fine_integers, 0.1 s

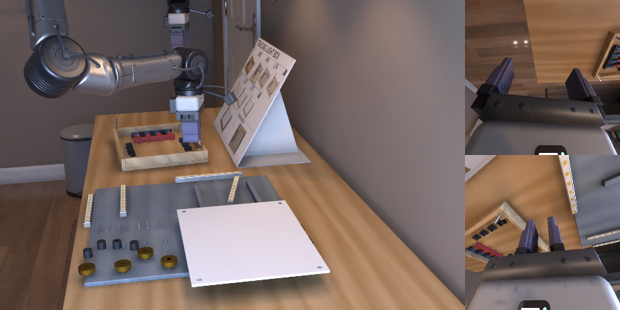R 350 -196 100, 0 0 -100, 0 -100 0, 21. L 223 406 230, 0 0 -100, 0 -100 0, 94. Base. Camera 595 -1625 521, -10 95 -31, 100 9 -3
34966,-19552,9989,-31416,52,-62,2100,22268,40553,23006,-31387,-71,10,9400,0,0,0

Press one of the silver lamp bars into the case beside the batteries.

37708,-23029,9489,-31309,-2549,-62,2600,22275,40549,22999,-31382,-71,16,9400,-2,5,1
